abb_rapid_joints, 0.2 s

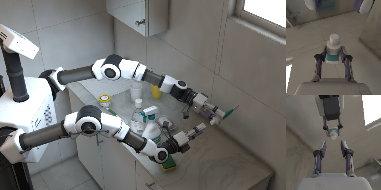R joints 117 -14 65 145 -57 147, 834 25 302, 73 67 14, 19 -39 90, 45. L joints 119 -6 47 94 -19 158, 913 100 319, 87 -39 -30, -16 35 -92, 40. Torso joints 643. Camera 802 -1183 1346, -14 80 -59, 99 17 0
T_ROB_R: MoveAbsJ [117.3,-13.8,65.2,145.1,-56.8,146.9], vmax, fine, tool0;
T_ROB_R: g_MoveTo 44.6;
T_ROB_L: MoveAbsJ [118.6,-5.9,47.1,94.3,-19.1,157.8], vmax, fine, tool0;
T_ROB_L: g_MoveTo 40.2;
Set_torso [643.0];

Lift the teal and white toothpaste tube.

T_ROB_R: MoveAbsJ [117.4,-13.9,65.3,145.2,-56.8,146.9], vmax, fine, tool0;
T_ROB_L: MoveAbsJ [118.8,-5.9,47.4,94.9,-19.1,157.2], vmax, fine, tool0;
T_ROB_L: g_MoveTo 19.2;
